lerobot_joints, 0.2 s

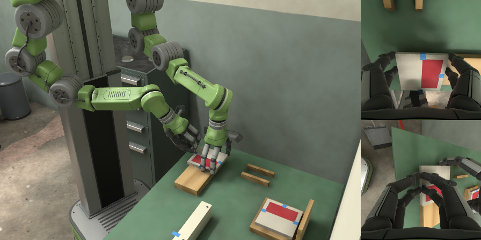R joints -41 -32 68 60 28 -73 35, 428 144 857, 34 45 -82, 82 30 50, 0, tips 19 -5 146, 18 8 146, -18 8 146, -18 -5 147. L joints -4 -9 80 16 33 -106 148, 528 169 839, 0 0 -100, 35 -94 0, 106, tips 18 64 147, 18 -59 147, -18 -59 147, -18 63 147. Torso joints 742. Base. Camera 1236 -529 1633, -67 51 -53, 62 79 -2
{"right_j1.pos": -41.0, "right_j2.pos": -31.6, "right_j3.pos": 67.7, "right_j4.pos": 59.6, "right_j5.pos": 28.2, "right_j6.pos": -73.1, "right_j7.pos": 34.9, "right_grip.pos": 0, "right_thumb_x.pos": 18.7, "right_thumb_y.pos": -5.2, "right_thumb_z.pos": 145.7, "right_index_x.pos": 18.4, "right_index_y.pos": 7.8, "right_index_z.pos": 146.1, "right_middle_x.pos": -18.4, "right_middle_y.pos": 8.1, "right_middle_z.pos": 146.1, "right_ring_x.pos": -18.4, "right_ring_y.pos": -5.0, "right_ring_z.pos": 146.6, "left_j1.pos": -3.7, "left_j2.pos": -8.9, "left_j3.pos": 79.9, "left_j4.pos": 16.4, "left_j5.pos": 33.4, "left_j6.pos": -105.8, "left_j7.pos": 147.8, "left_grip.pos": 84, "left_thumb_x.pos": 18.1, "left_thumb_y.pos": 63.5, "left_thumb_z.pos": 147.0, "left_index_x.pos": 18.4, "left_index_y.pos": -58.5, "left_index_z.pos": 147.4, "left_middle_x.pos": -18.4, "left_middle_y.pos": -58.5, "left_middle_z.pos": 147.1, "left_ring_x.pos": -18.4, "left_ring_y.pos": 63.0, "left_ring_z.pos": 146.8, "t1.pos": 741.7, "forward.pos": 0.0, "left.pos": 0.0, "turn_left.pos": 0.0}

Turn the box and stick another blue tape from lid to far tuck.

{"right_j1.pos": -40.8, "right_j2.pos": -30.5, "right_j3.pos": 66.8, "right_j4.pos": 58.8, "right_j5.pos": 28.1, "right_j6.pos": -72.2, "right_j7.pos": 34.3, "right_grip.pos": 0, "right_thumb_x.pos": 18.7, "right_thumb_y.pos": -2.7, "right_thumb_z.pos": 144.5, "right_index_x.pos": 18.4, "right_index_y.pos": 4.7, "right_index_z.pos": 145.0, "right_middle_x.pos": -18.4, "right_middle_y.pos": 3.7, "right_middle_z.pos": 144.6, "right_ring_x.pos": -18.4, "right_ring_y.pos": 0.5, "right_ring_z.pos": 144.7, "left_j1.pos": -3.8, "left_j2.pos": -8.8, "left_j3.pos": 79.6, "left_j4.pos": 16.4, "left_j5.pos": 33.0, "left_j6.pos": -105.7, "left_j7.pos": 147.7, "left_grip.pos": 72, "left_thumb_x.pos": 18.1, "left_thumb_y.pos": 59.8, "left_thumb_z.pos": 148.0, "left_index_x.pos": 18.4, "left_index_y.pos": -54.4, "left_index_z.pos": 148.3, "left_middle_x.pos": -18.4, "left_middle_y.pos": -53.8, "left_middle_z.pos": 148.1, "left_ring_x.pos": -18.4, "left_ring_y.pos": 57.5, "left_ring_z.pos": 147.9, "t1.pos": 741.6, "forward.pos": 0.0, "left.pos": 0.0, "turn_left.pos": 0.0}
